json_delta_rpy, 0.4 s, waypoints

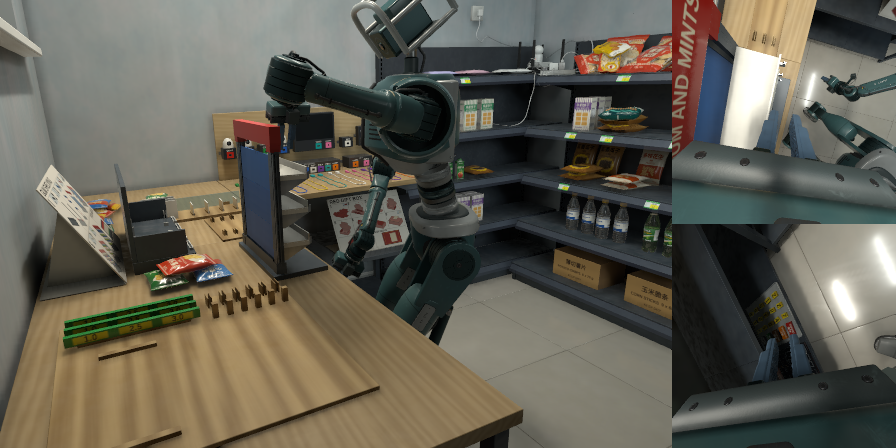R 260 -303 557, 52 -15 -84, -85 -15 -50, 17. L 378 -14 1109, 17 -28 -95, -89 -46 -2, 18. Base. Camera 227 1342 1274, 1 -96 -28, -100 0 -4

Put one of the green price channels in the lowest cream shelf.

{"right": {"position": {"x": 0.0, "y": -0.1, "z": 0.1}}, "left": {"position": {"x": -67.0, "y": 58.4, "z": 23.7}, "rotation": {"roll": -11.7, "pitch": 3.7, "yaw": -7.3}, "grip": 0.20}}
